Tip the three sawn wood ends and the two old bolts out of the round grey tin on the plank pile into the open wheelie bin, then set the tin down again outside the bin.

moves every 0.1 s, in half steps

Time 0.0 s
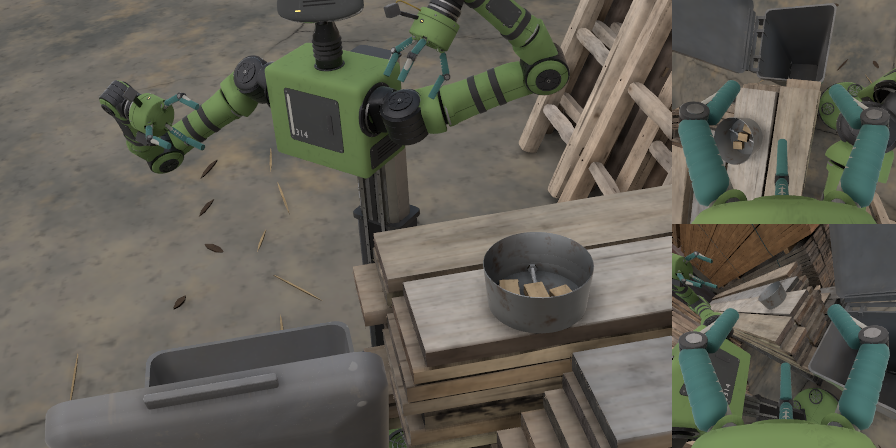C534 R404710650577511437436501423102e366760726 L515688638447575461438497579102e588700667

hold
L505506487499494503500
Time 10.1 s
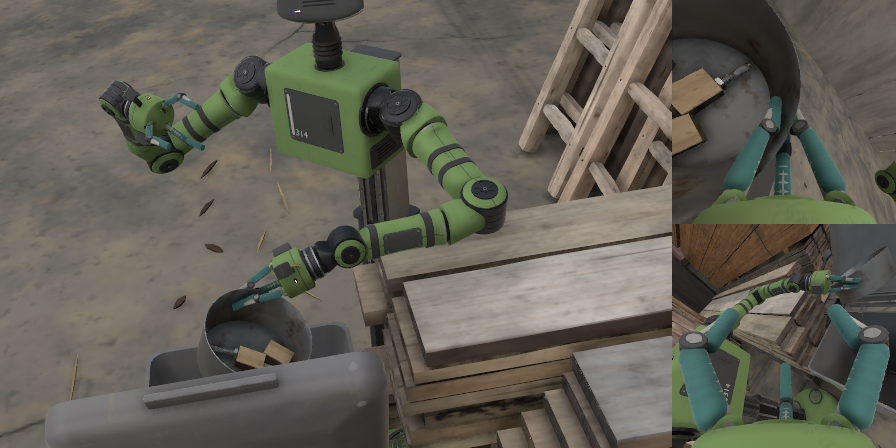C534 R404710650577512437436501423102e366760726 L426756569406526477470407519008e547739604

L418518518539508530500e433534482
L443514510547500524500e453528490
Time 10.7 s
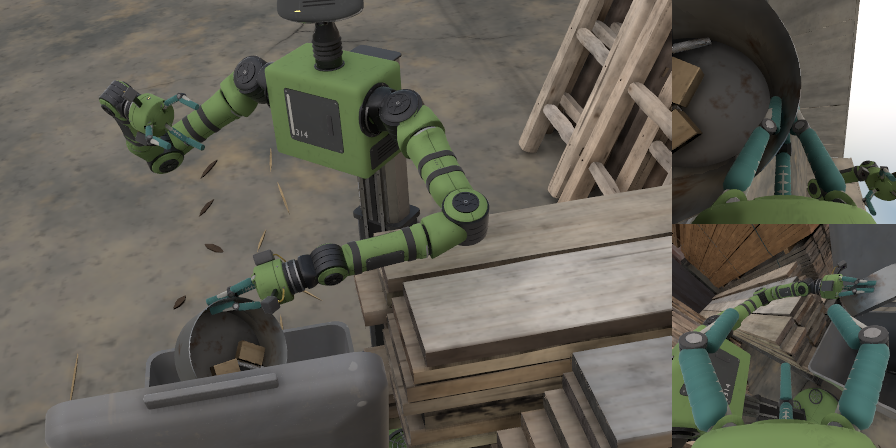C534 R404710650577512437436501423102e366760726 L417758570403518484487406470008e538743602

L500498500598480518500
L500498500601480519500
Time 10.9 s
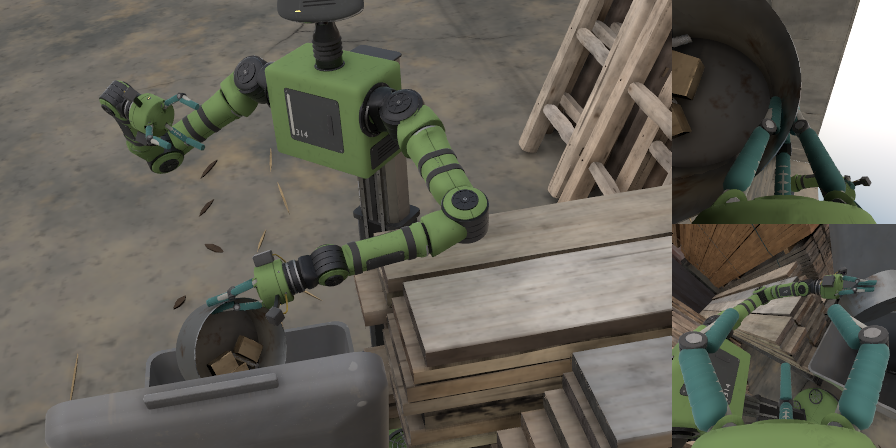C534 R404710650577512437436501423102e366760726 L417758571403518484494417445008e538741601

L500500500603480518500
L502500499603480518500
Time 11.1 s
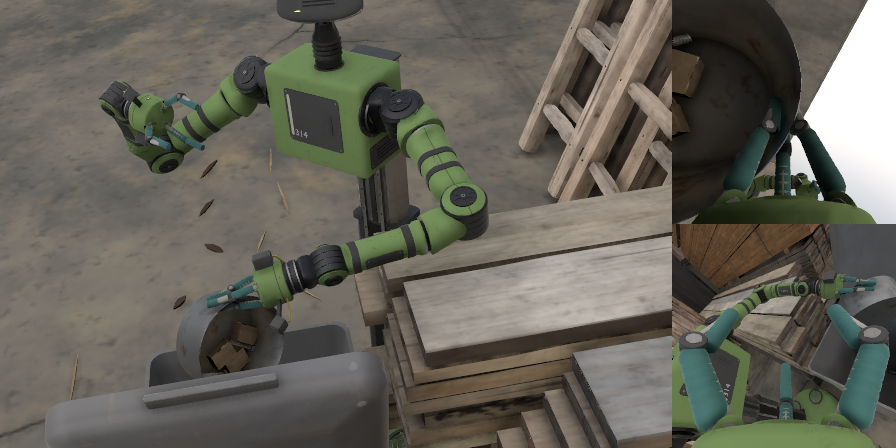C534 R404710650577511437436501423102e366760726 L416758571403517483501435424008e538739601

L504500498603480518500
L502498499603480518500
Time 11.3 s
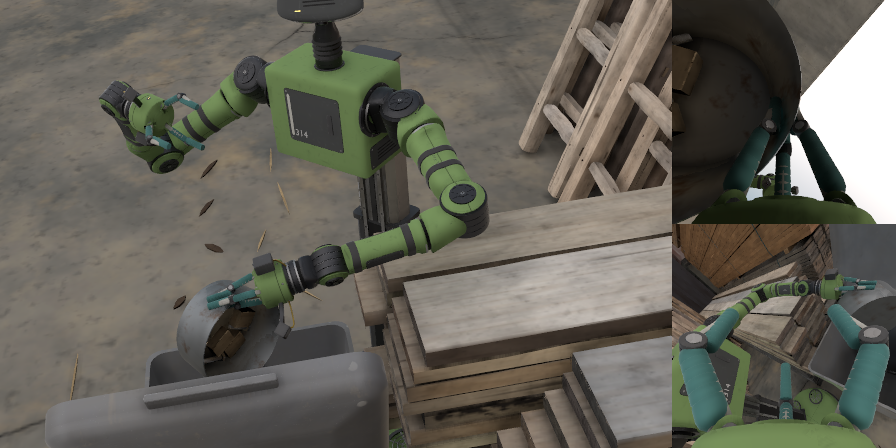C534 R404710650577511437436501423102e366760726 L417758570403517483509459409008e538737600

L502498499605482518500
L500498500602482517500
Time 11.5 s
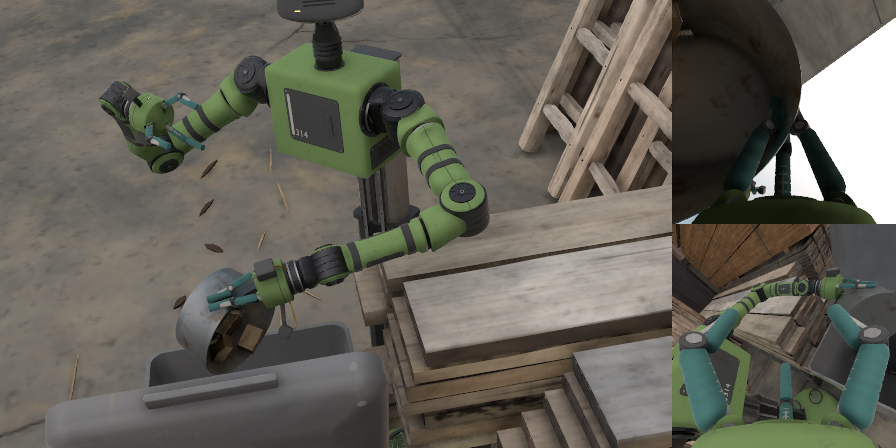C534 R404710650577511437436501423102e366760726 L417758570403517483515486402008e538736600

L500498500595484516500
L500500500583486515500
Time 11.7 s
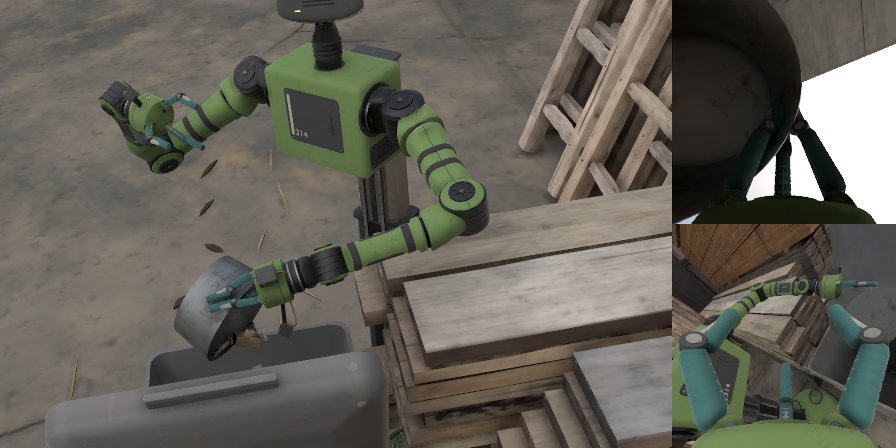C534 R404710650577511437436501423102e366760726 L417758570403517483519512403008e538736600

L501500502566488512500
L501502502544492507500
